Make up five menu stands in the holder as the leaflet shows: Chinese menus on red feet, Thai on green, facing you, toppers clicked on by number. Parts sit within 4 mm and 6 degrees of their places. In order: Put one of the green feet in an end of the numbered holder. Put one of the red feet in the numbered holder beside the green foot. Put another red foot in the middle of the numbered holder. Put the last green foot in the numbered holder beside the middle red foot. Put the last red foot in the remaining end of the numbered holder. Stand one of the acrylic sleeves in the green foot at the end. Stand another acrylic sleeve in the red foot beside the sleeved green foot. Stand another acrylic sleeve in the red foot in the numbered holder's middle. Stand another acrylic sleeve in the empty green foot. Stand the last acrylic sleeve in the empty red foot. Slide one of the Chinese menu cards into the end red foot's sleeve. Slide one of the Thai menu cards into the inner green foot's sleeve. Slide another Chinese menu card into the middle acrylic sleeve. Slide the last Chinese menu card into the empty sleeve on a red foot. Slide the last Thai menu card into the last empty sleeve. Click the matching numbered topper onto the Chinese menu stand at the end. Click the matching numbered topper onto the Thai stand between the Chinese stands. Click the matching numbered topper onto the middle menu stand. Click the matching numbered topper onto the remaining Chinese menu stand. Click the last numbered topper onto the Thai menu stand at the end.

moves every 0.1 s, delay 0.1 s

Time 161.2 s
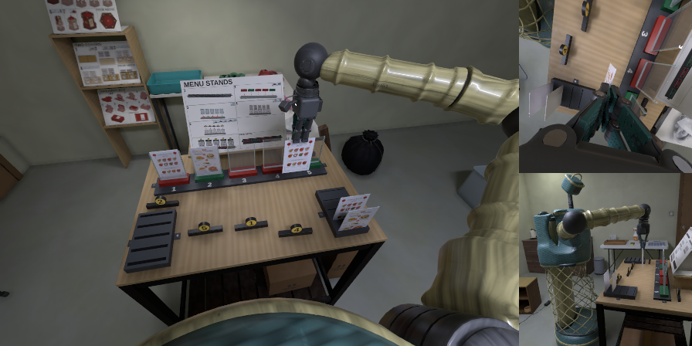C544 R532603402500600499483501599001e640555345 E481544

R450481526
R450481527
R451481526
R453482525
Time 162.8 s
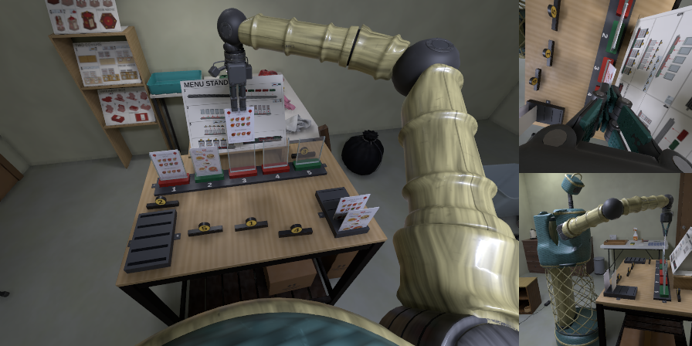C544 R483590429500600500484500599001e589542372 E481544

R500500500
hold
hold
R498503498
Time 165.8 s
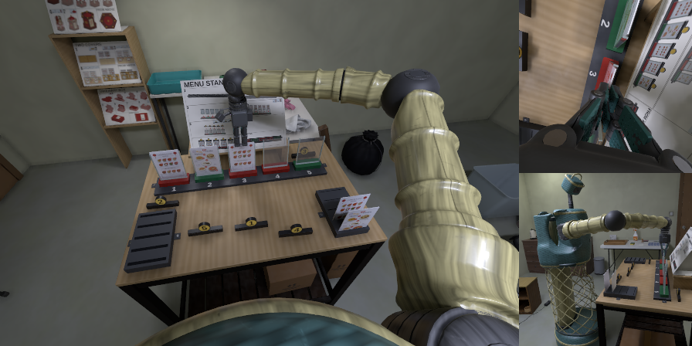C544 R483628428500600500484500599004e590558376 E481544

hold
R499499499
R499493499
R500486499
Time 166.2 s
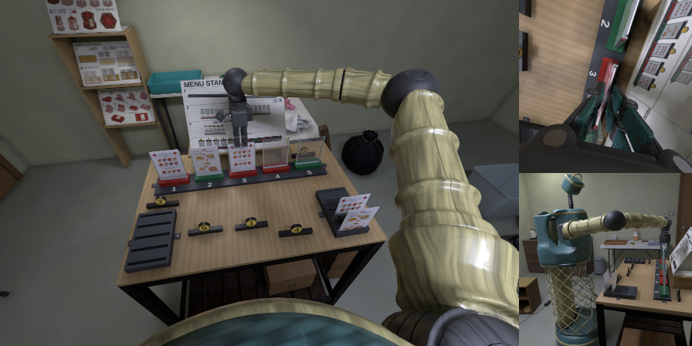C544 R483627428500600500484500599014e590558375 E481544

R503481497500500500503
R508480494
R519484488
R530490481
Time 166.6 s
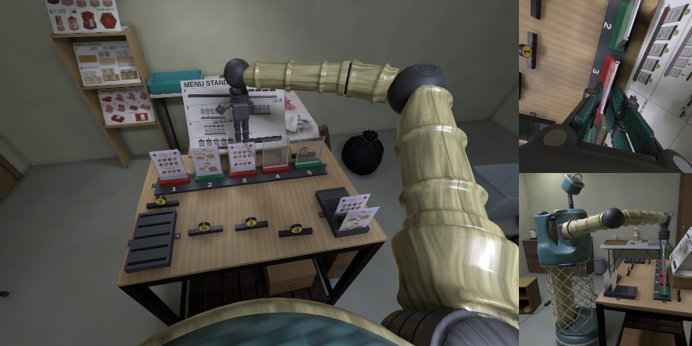C544 R484620427500600500484500599017e592554374 E481544

R542497474
R550501469e552506477
R553503466e554508473
R554505465499500499503e555510469
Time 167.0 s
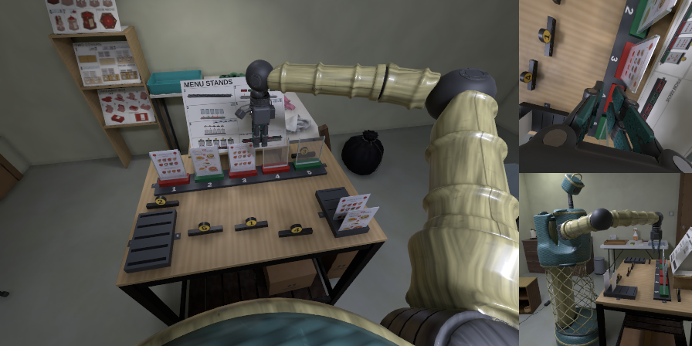C544 R502618416499600501484499599017e611554366 E481544

R554504465
R554504465499499499503
R554504465
R554504465499500500500
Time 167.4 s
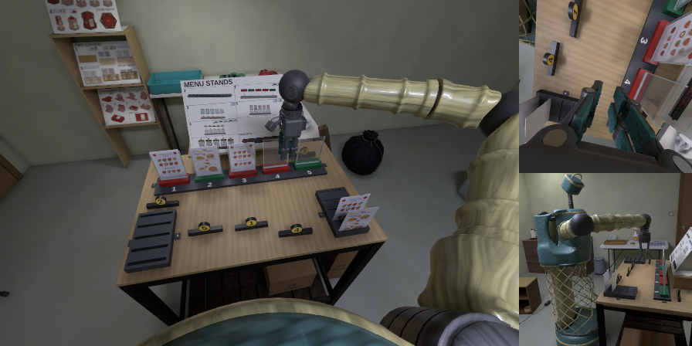C544 R529620399500600501483499599022e635558351 E481544

R554504465
R555504465
R554504466
R552503467499500499503
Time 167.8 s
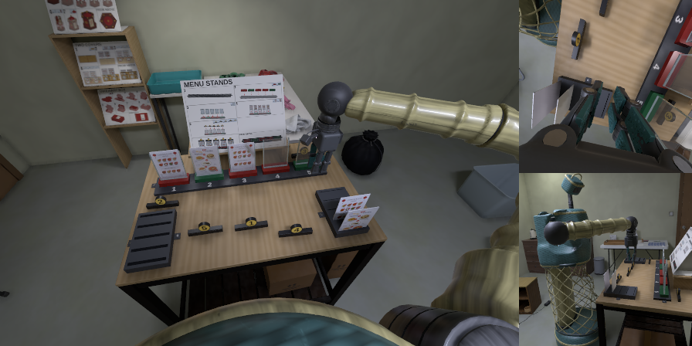C544 R552622384499600501483499599022e656565329 E481544

R548504469499500499503
R543504472499500499503
R536507477
R528512481
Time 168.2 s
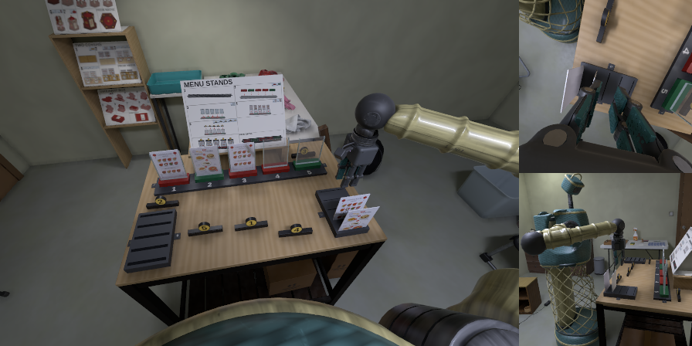C544 R573624371499600501483499599025e671576305 E481544

R518518487
R510522493
R504521498
R501517500
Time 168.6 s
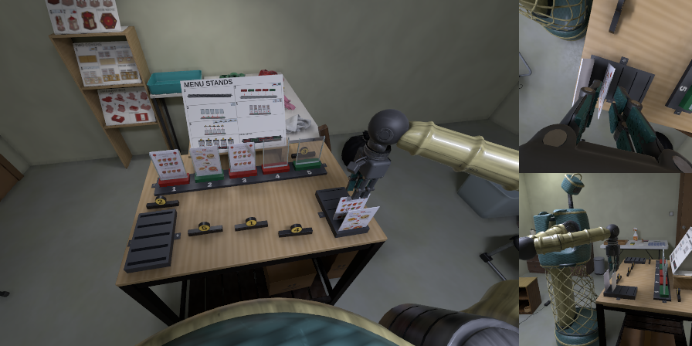C544 R580632366500600500483500599025e675581293 E481544

R500511499
R499506499
hold
hold
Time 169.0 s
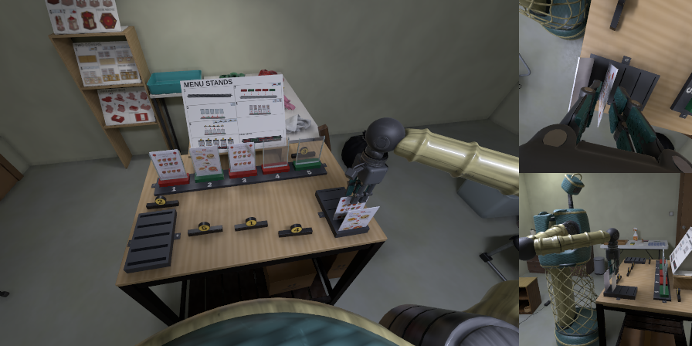C544 R580637366500600500483500599025e675582293 E481544

hold
R500499500
hold
hold
R499499500
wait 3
R499500500500500500475
hold
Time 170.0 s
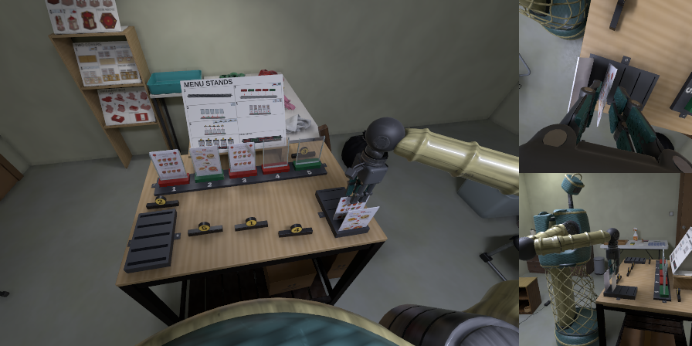C544 R580636366500600500483500599025e675582293 E481544

hold
hold
hold
hold
R500496500
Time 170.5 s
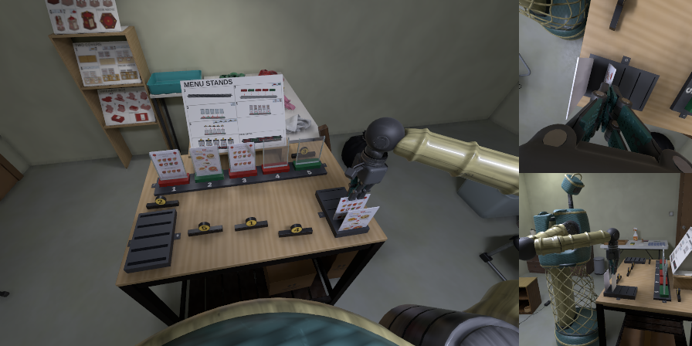C544 R580636366500600500483500599001e675582293 E481544

R500489500
R498477501
R496465502
R490461509
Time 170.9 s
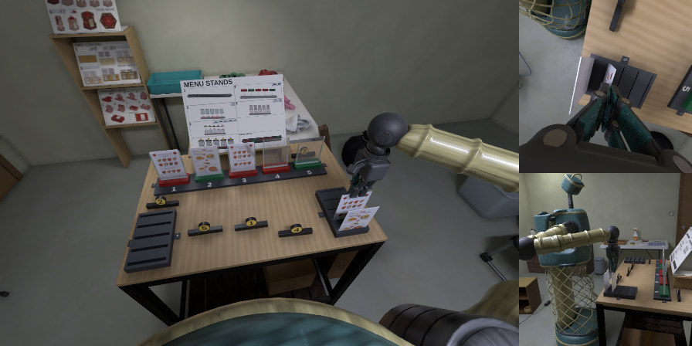C544 R580633366500600500483500599001e675581293 E481544

R481464521
R472470532
R465475540
R461477544e470474554
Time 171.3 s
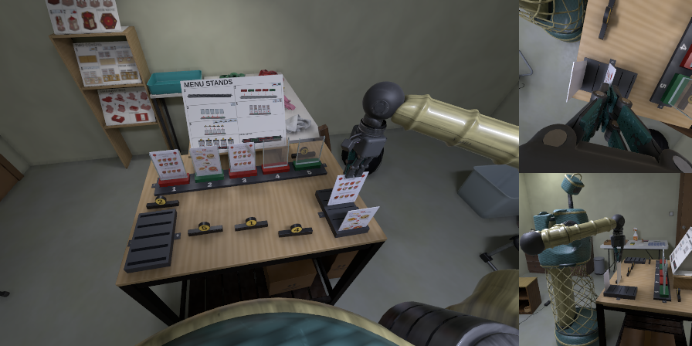C544 R574617373500600500483500599001e670574307 E481544

R459477544e467477552
R459477544
R460476545
R460476544
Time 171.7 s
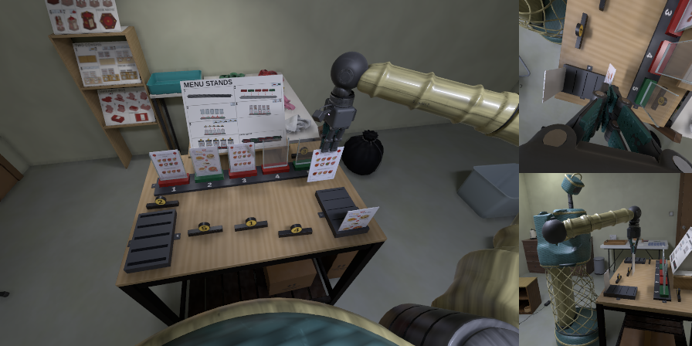C544 R555606394500600499483501599001e655562330 E481544

R459476544
R461478544e458481536
R463479541e459485532
R467481537e462487527
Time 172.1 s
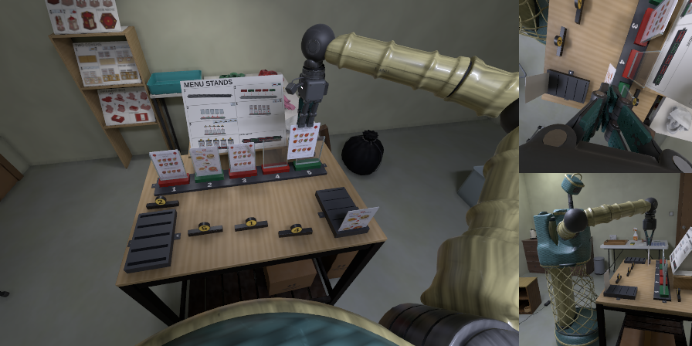C544 R538595414500600499483501599001e636552348 E481544

R471482533e465488523
R475487528
R479491524
R484498518
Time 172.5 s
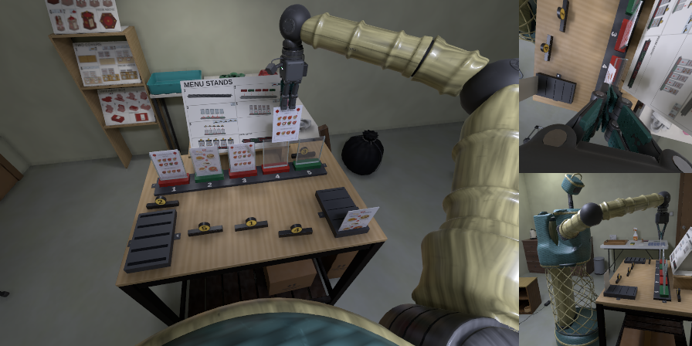C544 R525588429500600499483501599001e620547359 E481544

R491506511
R496510505
R499507501
R500503500
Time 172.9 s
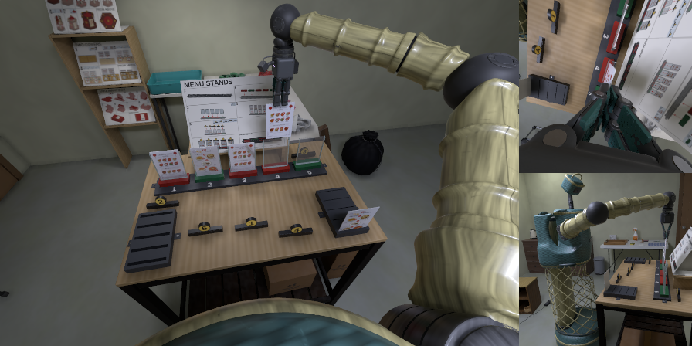C544 R520589435500600500483500599001e614546362 E481544

hold
R500500499
hold
hold
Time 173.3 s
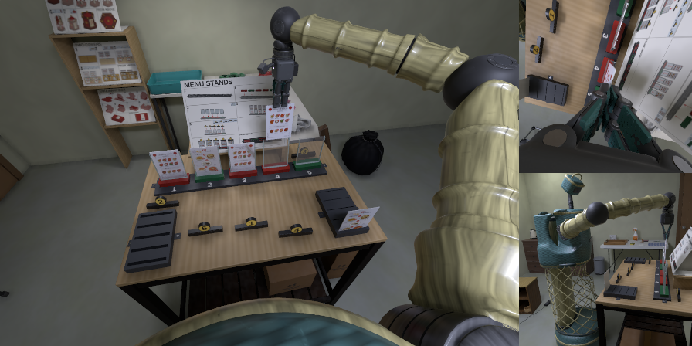C544 R520590435500600500483500599001e614546362 E481544

hold
hold
R499500499
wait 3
R496502507
R493505513
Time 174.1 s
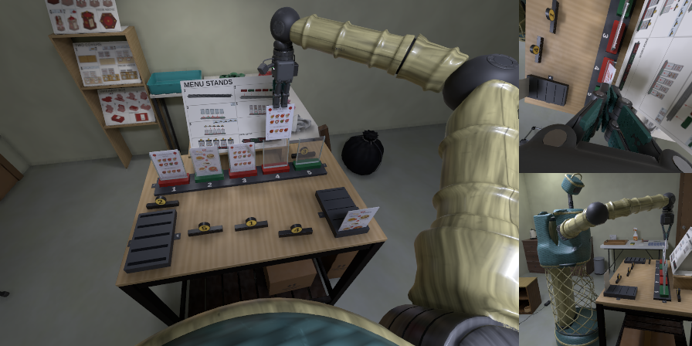C544 R520590435500600500483500599001e614547362 E481544

R494506510
R498505503
R501506499
R500507499
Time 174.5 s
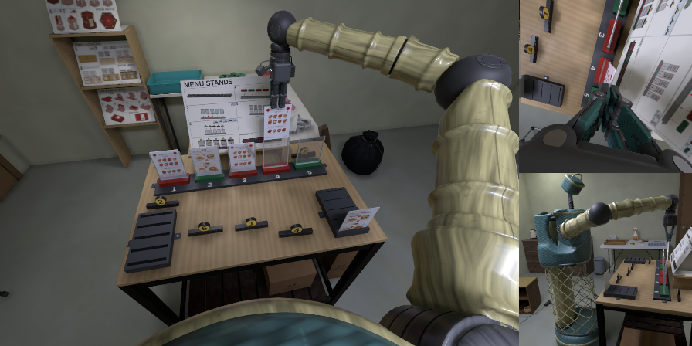C544 R518593439500600500483500599001e611547364 E481544

R499505500
hold
hold
hold
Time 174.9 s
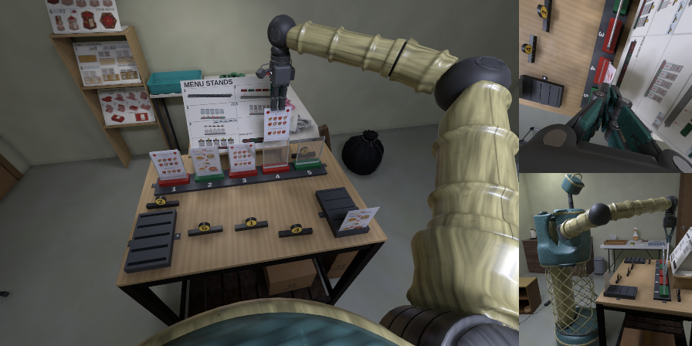C544 R518595439500600500483500599001e612548364 E481544

hold
R499506499
R500515497
R501528493
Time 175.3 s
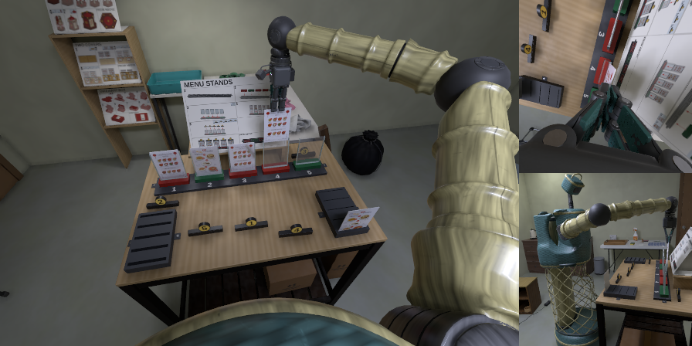C544 R518596439500600500483500599001e612548364 E481544

R501539490e509518499
R501546492e508521500
R501547494e507520500
R500540497
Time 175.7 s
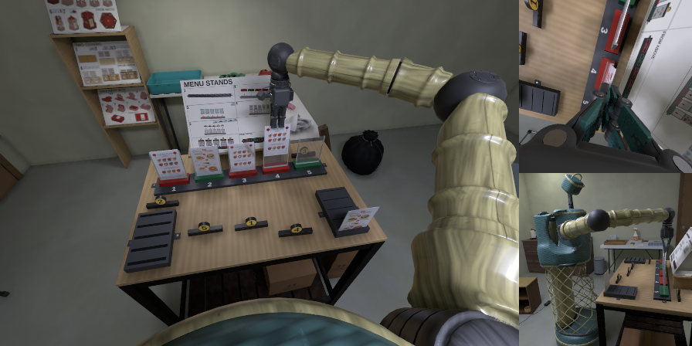C544 R519614435500600500483500599001e615555364 E481544

R499531498
R499519499
R499510499
R499504499
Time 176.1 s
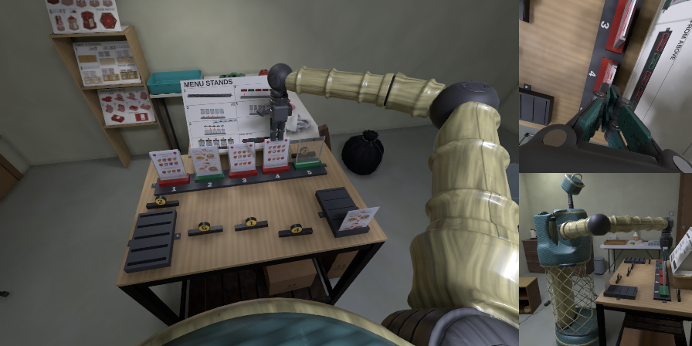C544 R519627435500600500483500599001e616560365 E481544

hold
hold
R500499500500500500510
R500499500500500500508
hold
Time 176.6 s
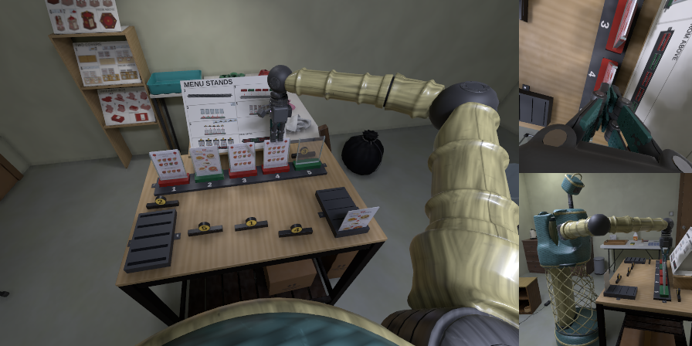C544 R519627435500600500483500599004e616561365 E481544

hold
R499499499
R499493499
R500486499
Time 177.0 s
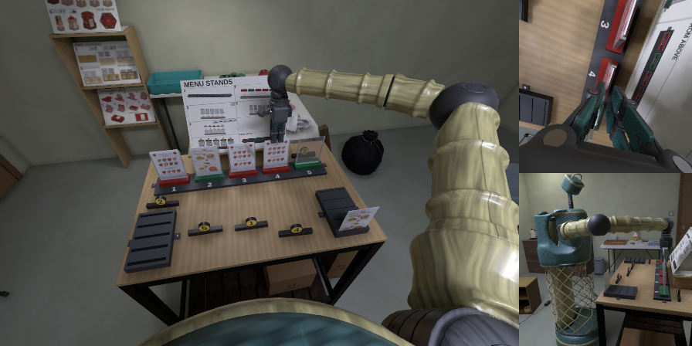C544 R519627435500600500483500599014e616561365 E481544

R502481497
R506480492500500500503
R513484482
R522490471
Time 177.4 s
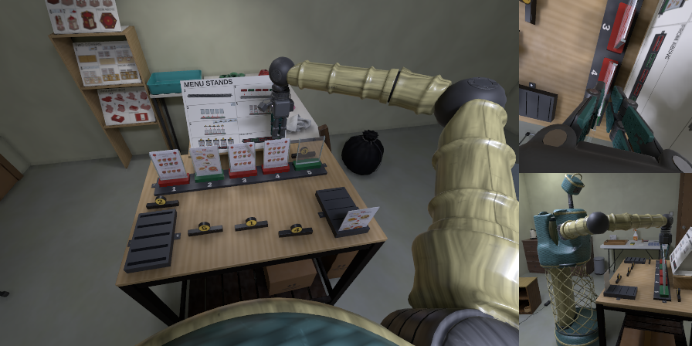C544 R520621434500600500483500599014e618558363 E481544

R531496461
R537502454e546510467
R539504450e546514464
R539504450499500499504
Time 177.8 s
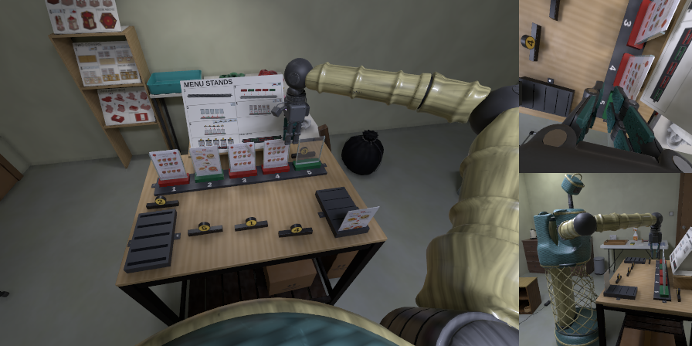C544 R533618417499600501483499599017e634559352 E481544

R539504449
R539504449499500500506
R540504449
R540504449
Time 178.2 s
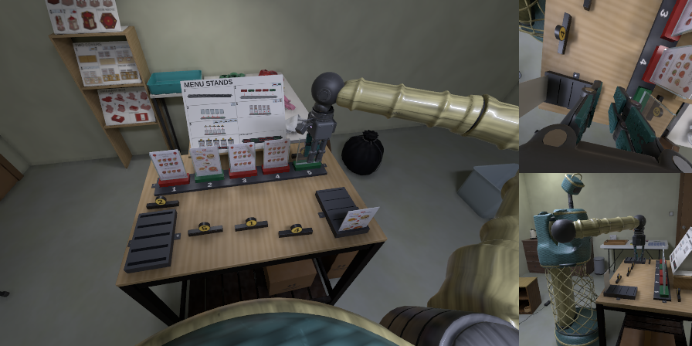C544 R550620395500600501483499599023e653565333 E481544

R539505450
R538504451
R536504454
R533505458
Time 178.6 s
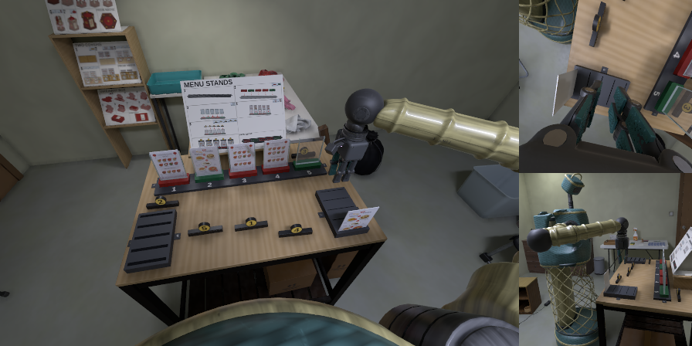C544 R565622376499600501483499599023e669574309 E481544

R527508465
R521512472
R514518481
R508522490e504502484
